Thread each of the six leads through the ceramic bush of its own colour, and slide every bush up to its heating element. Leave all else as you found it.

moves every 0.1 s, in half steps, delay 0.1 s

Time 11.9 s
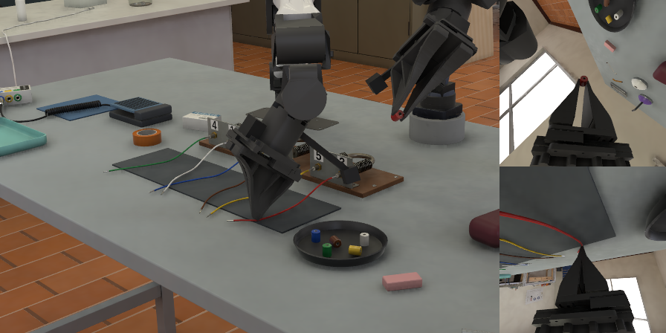C519 R498613523441578478533498406000 L544571511463540416578563496011

hold
hold
hold
hold
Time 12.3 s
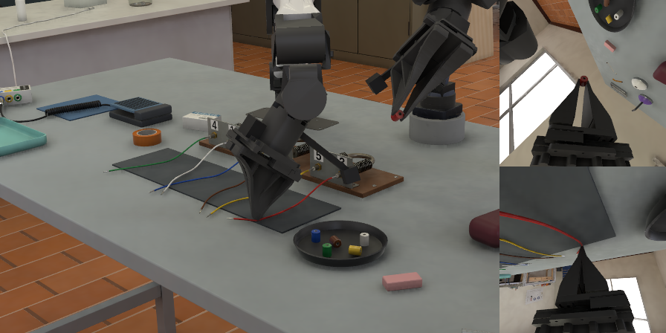C519 R498613523441578478533498406000 L544571511463540416578563496011

hold
hold
hold
hold
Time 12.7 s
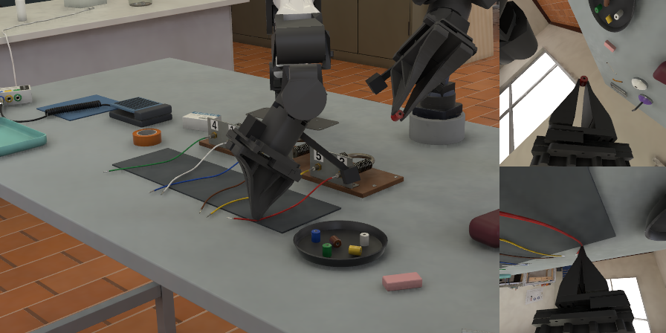C519 R498613523441578478533498406000 L544571511463540416578563496011

hold
R493528513503494495500 L489496504504500501500
R496484507492484488500 L482498507505502503500
R507458507483472482500 L476498505507504506500
